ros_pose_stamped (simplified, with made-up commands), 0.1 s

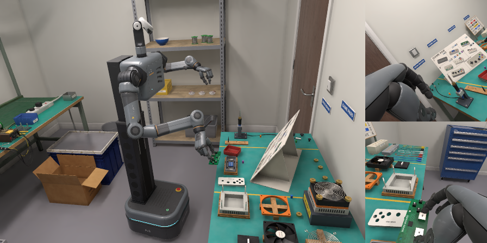R 555 -300 127, 50 3 -86, -8 -99 -9, 25, tips 16 19 124, 26 76 125, 6 45 63, -14 43 57. L 379 321 329, 37 -22 -90, -86 27 -42, 7, tips 16 -29 124, 25 -63 125, 6 -44 75, -13 -40 67. Base. Camera 873 -1443 910, -34 83 -44, 94 34 -8
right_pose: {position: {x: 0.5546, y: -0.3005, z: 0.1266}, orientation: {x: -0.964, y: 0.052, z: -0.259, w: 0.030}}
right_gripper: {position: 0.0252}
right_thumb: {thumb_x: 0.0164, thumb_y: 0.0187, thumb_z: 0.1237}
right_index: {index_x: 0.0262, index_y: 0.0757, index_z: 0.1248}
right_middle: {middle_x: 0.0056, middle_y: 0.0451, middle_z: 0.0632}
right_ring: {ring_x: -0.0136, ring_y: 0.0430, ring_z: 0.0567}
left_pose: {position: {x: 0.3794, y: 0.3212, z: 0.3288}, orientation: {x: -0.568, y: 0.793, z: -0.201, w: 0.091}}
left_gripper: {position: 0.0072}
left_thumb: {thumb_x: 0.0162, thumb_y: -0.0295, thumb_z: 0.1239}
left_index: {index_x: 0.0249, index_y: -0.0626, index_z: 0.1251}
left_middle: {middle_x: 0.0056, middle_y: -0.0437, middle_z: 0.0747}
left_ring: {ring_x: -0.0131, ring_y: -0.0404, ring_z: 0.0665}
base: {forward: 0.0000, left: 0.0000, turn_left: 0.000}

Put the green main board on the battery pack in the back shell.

right_pose: {position: {x: 0.5540, y: -0.2608, z: 0.0943}, orientation: {x: -0.968, y: 0.035, z: -0.246, w: 0.032}}
right_gripper: {position: 0.0102}
right_thumb: {thumb_x: 0.0194, thumb_y: 0.0347, thumb_z: 0.1211}
right_index: {index_x: 0.0252, index_y: 0.0598, index_z: 0.1217}
right_middle: {middle_x: 0.0056, middle_y: 0.0451, middle_z: 0.0631}
right_ring: {ring_x: -0.0135, ring_y: 0.0430, ring_z: 0.0567}
left_pose: {position: {x: 0.3794, y: 0.3210, z: 0.3290}, orientation: {x: -0.568, y: 0.793, z: -0.201, w: 0.091}}
left_gripper: {position: 0.0075}
left_thumb: {thumb_x: 0.0163, thumb_y: -0.0295, thumb_z: 0.1239}
left_index: {index_x: 0.0246, index_y: -0.0621, index_z: 0.1249}
left_middle: {middle_x: 0.0056, middle_y: -0.0439, middle_z: 0.0743}
left_ring: {ring_x: -0.0132, ring_y: -0.0405, ring_z: 0.0661}
